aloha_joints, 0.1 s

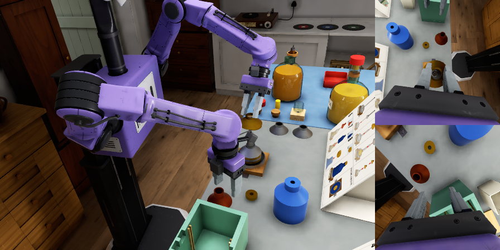R joints 151 33 24 113 113 69 -39, 464 -230 149, 0 0 -100, 84 -54 0, 57. L joints 153 -10 9 92 63 -81 90, 495 34 230, -15 -52 -84, -96 29 0, 30. Torso joints 694. Base. Camera 594 -819 768, -30 78 -55, 95 29 -11
[2.664, -0.166, 0.148, 1.600, 1.106, -1.415, 1.572, 0.32, 2.631, 0.579, 0.418, 1.965, 1.979, 1.209, -0.683, 0.61, 0.694, 0.000, 0.000, 0.000]

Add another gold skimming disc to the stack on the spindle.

[2.628, -0.173, 0.144, 1.622, 1.103, -1.359, 1.514, 0.00, 2.630, 0.579, 0.418, 1.964, 1.979, 1.209, -0.683, 0.61, 0.693, 0.000, 0.000, 0.000]
